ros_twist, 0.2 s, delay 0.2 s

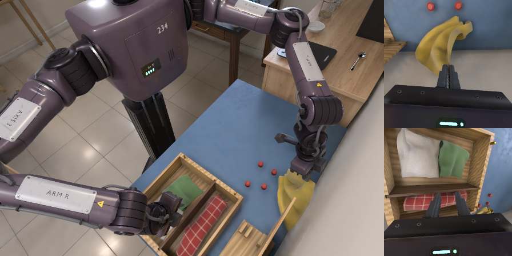R 404 -227 161, -12 41 -91, -25 87 42, 31. L 627 141 166, 25 3 -97, 0 100 3, 2. Base. Camera 651 -292 901, -48 34 -80, 69 72 -10

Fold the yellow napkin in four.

right_twist: {linear: {x: 0.000, y: 0.000, z: 0.000}, angular: {x: 0.00, y: 0.00, z: 0.00}}
right_gripper: {position: 0.031}
left_twist: {linear: {x: -0.010, y: 0.005, z: 0.147}, angular: {x: -0.03, y: -0.05, z: 0.00}}
left_gripper: {position: 0.004}
cmd_vel: {linear: {x: 0.000, y: 0.000}, angular: {z: 0.00}}
